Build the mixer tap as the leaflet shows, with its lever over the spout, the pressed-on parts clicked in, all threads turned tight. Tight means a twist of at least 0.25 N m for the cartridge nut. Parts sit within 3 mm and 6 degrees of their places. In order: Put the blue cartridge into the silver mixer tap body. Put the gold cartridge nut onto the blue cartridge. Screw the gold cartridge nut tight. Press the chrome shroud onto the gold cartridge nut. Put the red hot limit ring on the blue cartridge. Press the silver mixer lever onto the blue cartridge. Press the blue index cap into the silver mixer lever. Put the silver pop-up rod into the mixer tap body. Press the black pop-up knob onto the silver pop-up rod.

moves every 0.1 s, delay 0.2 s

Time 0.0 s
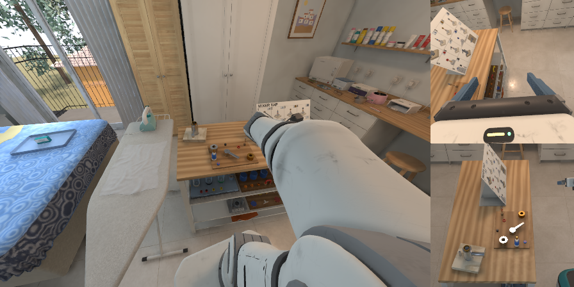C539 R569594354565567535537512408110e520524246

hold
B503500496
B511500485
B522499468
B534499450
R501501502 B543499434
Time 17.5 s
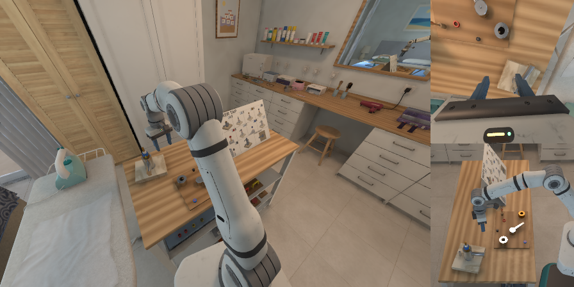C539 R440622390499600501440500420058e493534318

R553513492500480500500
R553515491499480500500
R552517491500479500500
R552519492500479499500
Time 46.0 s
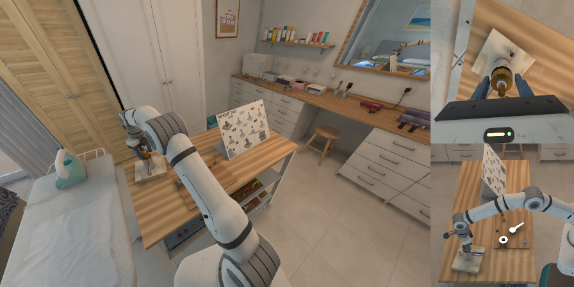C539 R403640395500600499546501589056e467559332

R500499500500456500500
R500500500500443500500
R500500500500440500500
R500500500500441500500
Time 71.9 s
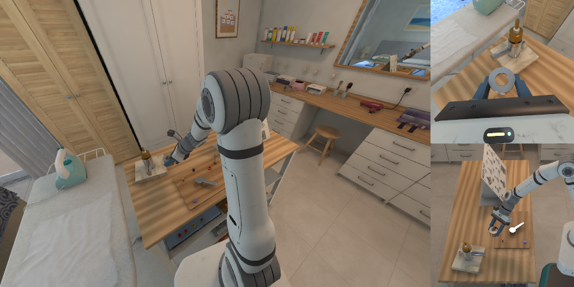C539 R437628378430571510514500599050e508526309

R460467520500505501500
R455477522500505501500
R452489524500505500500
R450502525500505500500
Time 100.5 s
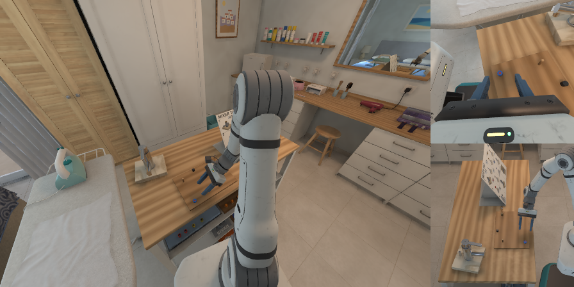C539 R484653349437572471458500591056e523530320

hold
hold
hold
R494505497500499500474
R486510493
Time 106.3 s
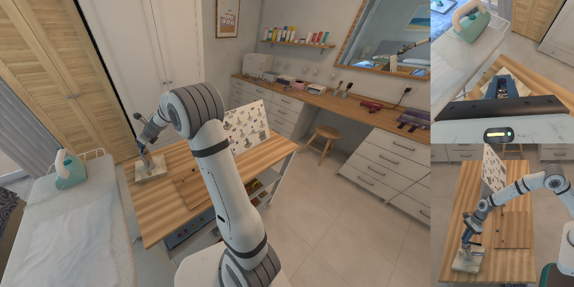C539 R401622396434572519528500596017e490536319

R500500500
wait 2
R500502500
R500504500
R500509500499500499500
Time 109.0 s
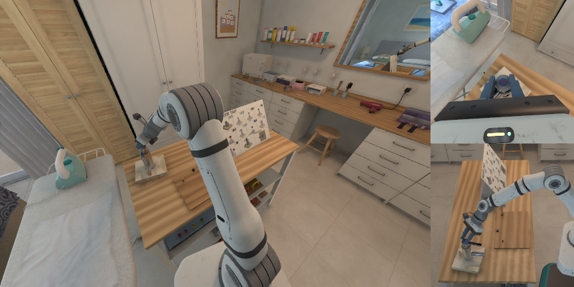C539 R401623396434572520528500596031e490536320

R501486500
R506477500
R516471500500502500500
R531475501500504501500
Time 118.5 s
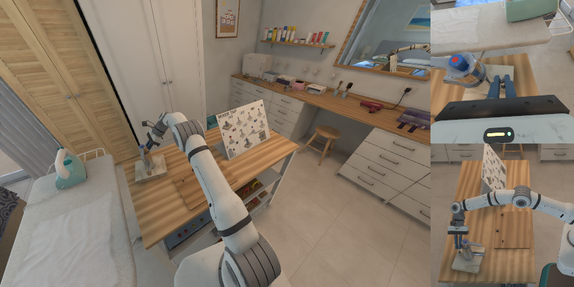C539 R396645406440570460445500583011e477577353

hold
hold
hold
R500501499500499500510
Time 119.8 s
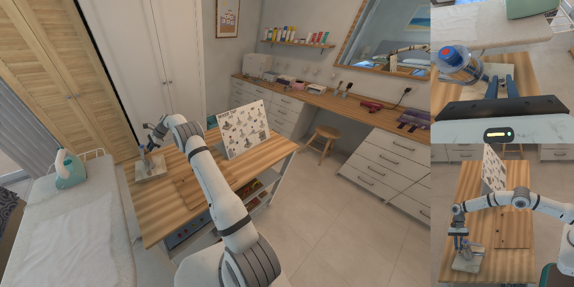C539 R396648406440569460445500583018e477578354

R536472511500506500500
R546483502500512500500
R550493490500517500500
R551499484500519500500
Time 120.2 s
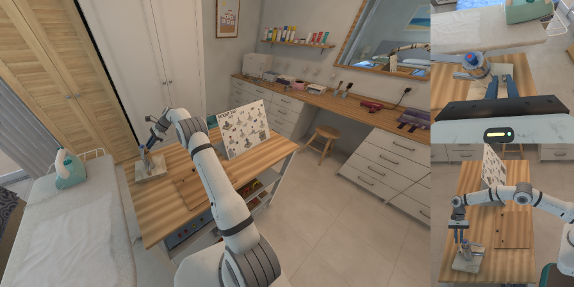C539 R404637409439570462447500585018e482571352

R550503483500520500500
R550507483500520499500
R550510483500520499500
R550512483500520499500
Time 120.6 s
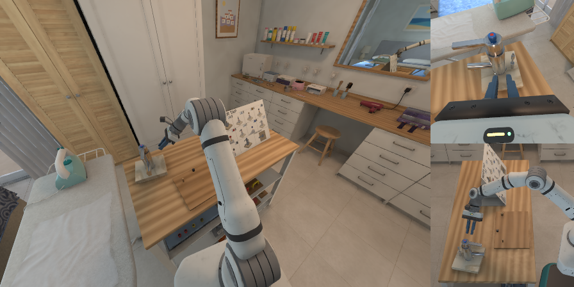C539 R426636404430569481474500596018e499547339

R550514483500520499500
R550515483499519499500
R551516483499519500500
R551518484500520500500
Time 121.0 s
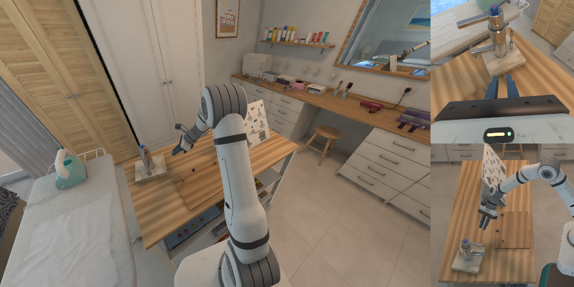C539 R443640398428569499498499600018e506539332

R550519484500520499500
R547519484500519499500
R540517487500515499500
R530513490500511499500
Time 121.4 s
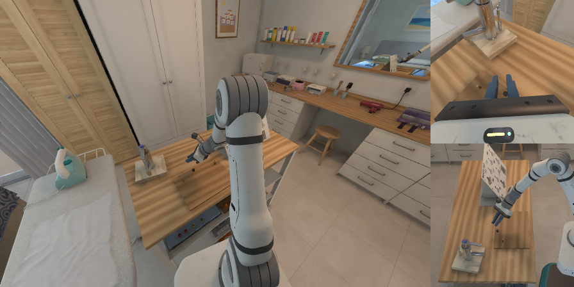C539 R464647392430569518525500597018e515533325

R517507495500506500500
R507503498500503500500
hold
hold
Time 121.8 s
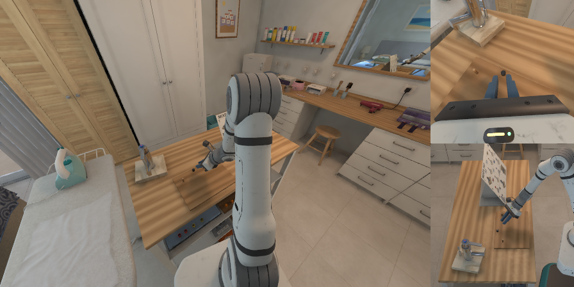C539 R477653387434569530541500591018e520532324

R499499499
hold
hold
hold
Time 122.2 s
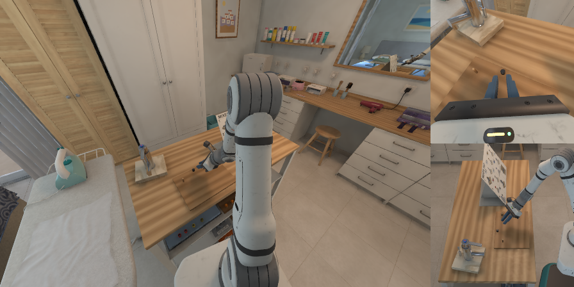C539 R477653387435569530542500591018e520532324

R493504504499500500508
R486509507
R477517512
R473521513
R477524511
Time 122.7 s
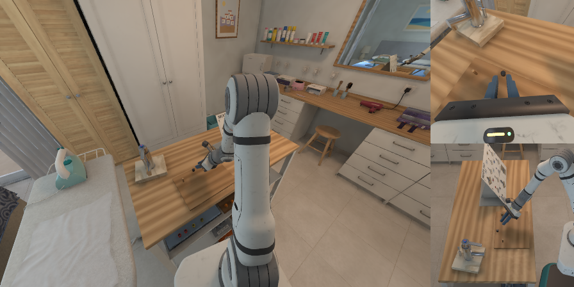C539 R474654389435570530542500591022e518533326

R486525506
R495521502
R499515500
R500508500
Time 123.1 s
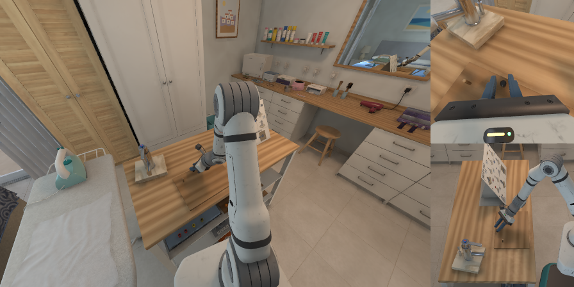C539 R466664393435570530542501591026e512540335

hold
hold
hold
hold
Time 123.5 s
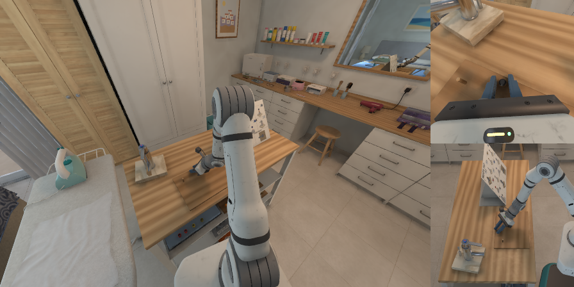C539 R465668393434569530542500591026e511542338

R500500499500500500475
hold
R500500500
hold
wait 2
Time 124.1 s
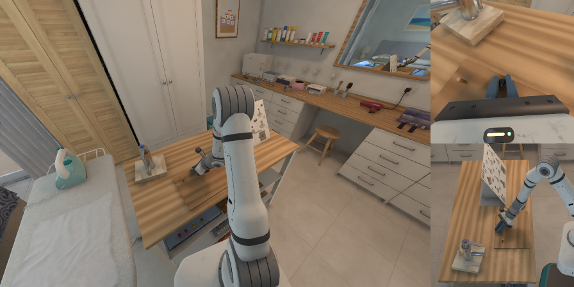C539 R465668393434569530542500591015e511542338

R500495500
R500487500
R496475502500498500500
R489465505500496500500
R478463511500492500500
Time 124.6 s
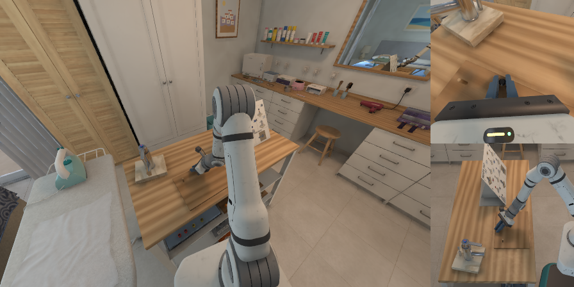C539 R465666393434569530542500591015e512541336

R466467517500488500500
R458473523500485500500
R454476524500484500500
R454477523500484500500
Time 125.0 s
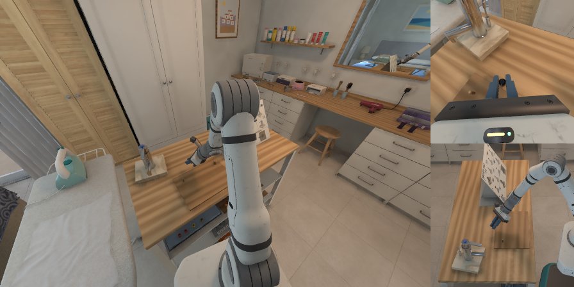C539 R457652397432570523532500595015e510536330

R454477521500483501500
R453478520500482501500
R452480518500480501500
R451482514500478500500
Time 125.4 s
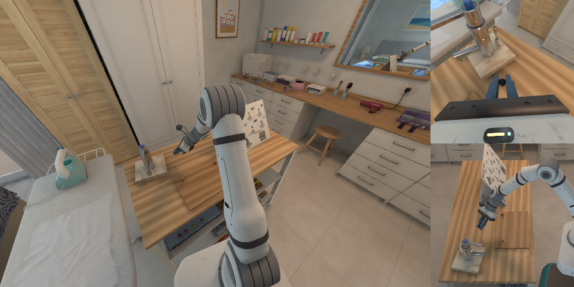C539 R437641407429570505507501600015e502543337

R451484509500476501500
R452487504500475501500
R455491499500474501500
R461497495500476501500
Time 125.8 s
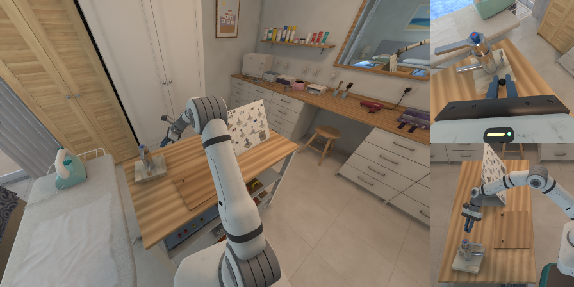C539 R419635411430570485480501598015e494553344

R469504495500480501500
R480509496500487501500
R490512498500493501500
R498510499
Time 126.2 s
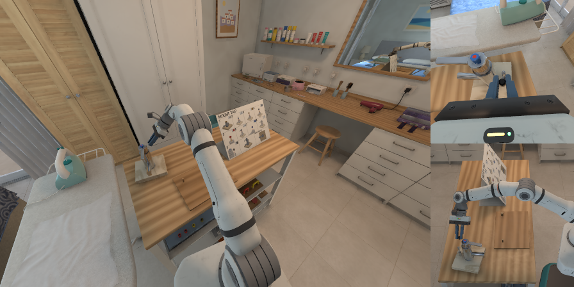C539 R404634410439570463449501586015e483570352

hold
hold
hold
hold
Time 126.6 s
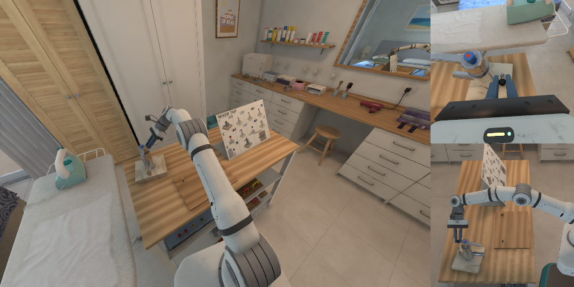C539 R401638409441569459444501583015e480576354

hold
R494500497500501500500
R489500493
R486502490501501500500
R488503491
R493505494
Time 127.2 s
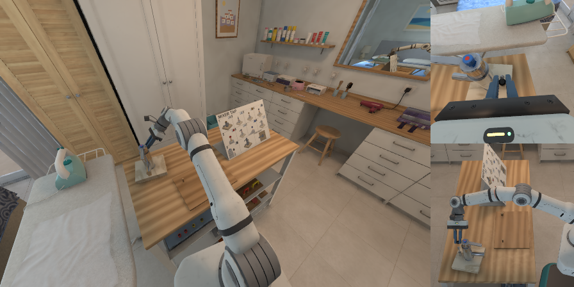C539 R399638408440569460445501583015e479575354

R497505498
hold
R500501500
hold
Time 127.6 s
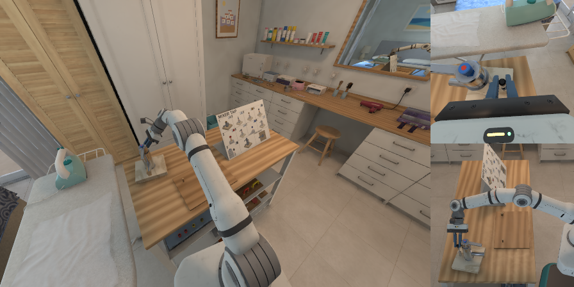C539 R396640406440570461445500584015e478574352

hold
R500502500
R500504499
R500505499
R500504500
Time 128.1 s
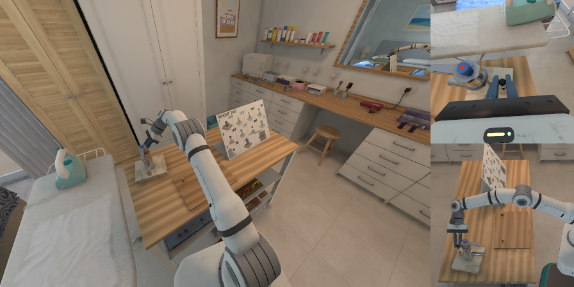C539 R396640406440570461445500584015e477575352

hold
hold
hold
R500505499500500499500
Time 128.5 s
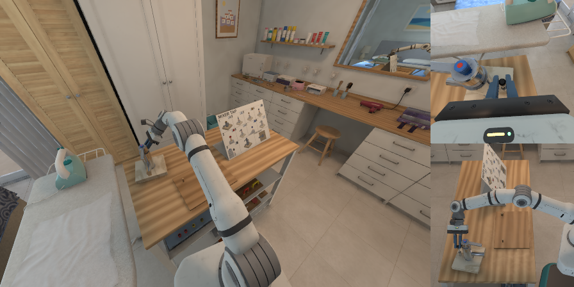C539 R396642406440570461445500584015e477575353

R500508499
R500509499
hold
R500505500
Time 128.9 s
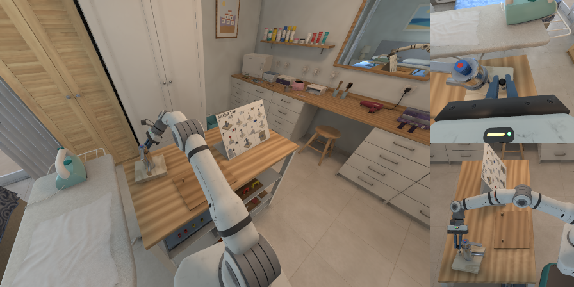C539 R396642406440570461445500584015e477576353

R500501500
hold
R500501500500500500500
hold
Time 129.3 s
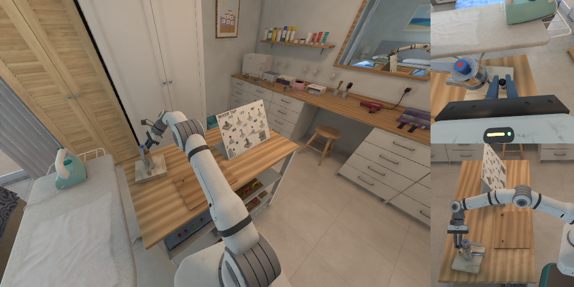C539 R396642406440570461445500584015e477575353

R500501500
hold
R500501500500500500510
R500501500500500500506
hold
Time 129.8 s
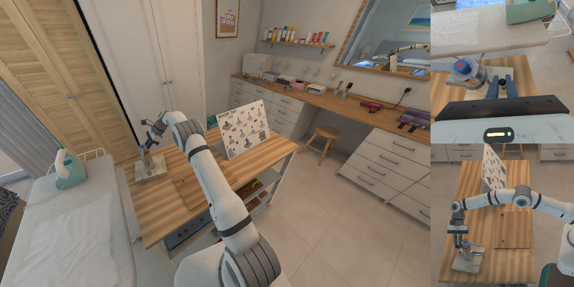C539 R396642406440570461445500584015e477575353

hold
R500495500
R500487500
R501475500
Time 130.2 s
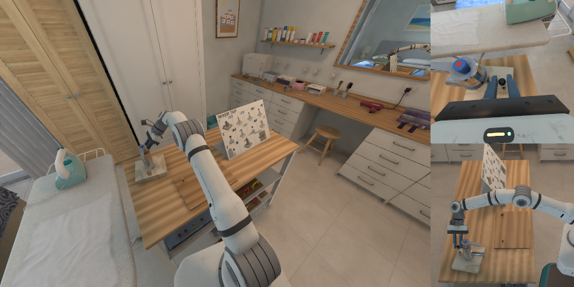C539 R396642406440569460445500584021e477576353

R503463501
R507455505
R513452509
R519455513
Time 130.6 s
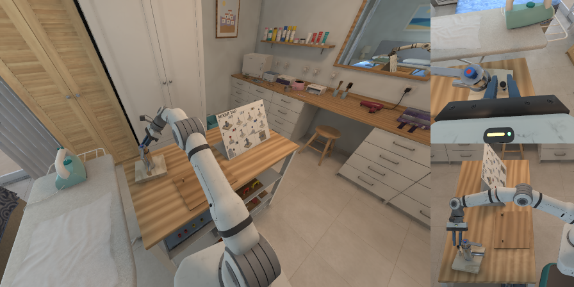C539 R396634406440570461445500584021e478572351

R524461515
R523473515
R519484513
R511493508
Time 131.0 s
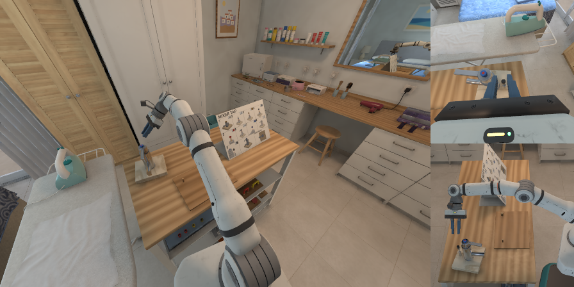C539 R403616411440570461445500584021e482570352

R505498503
hold
hold
hold
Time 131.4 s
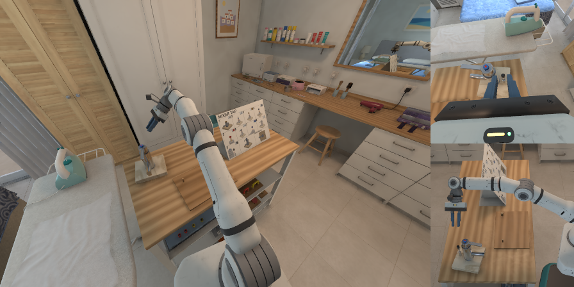C539 R409612414440570461445500584021e485571354

hold
hold
hold
hold
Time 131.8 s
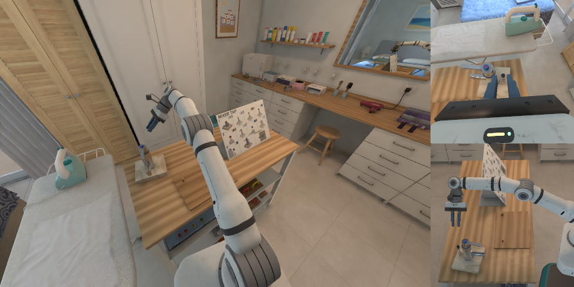C539 R409612414440570461445500584021e485571354

hold
hold
hold
hold
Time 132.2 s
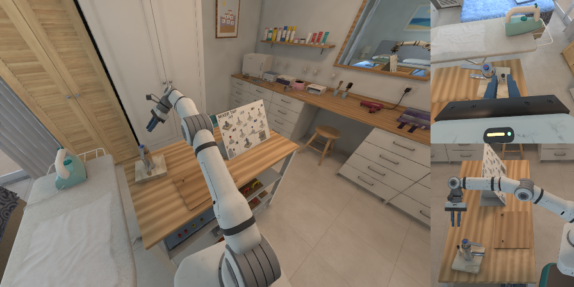C539 R409612414440570461445500584021e485571354

done
